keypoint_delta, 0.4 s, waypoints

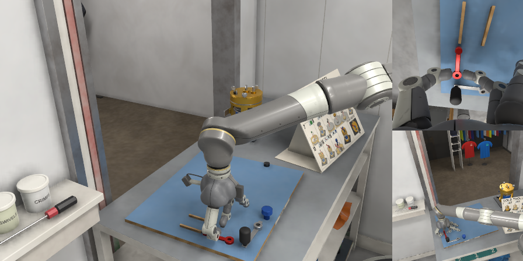R 37 677 832, 0 100 -1, 44 0 90, 20, tips 0 -23 158, 30 125 157, 0 20 160, -30 125 157. Base. Camera 1522, -2 41 91, 100 4 0

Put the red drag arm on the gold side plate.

R500526500498500495502500504t500500500i500501500m500500500r500500500
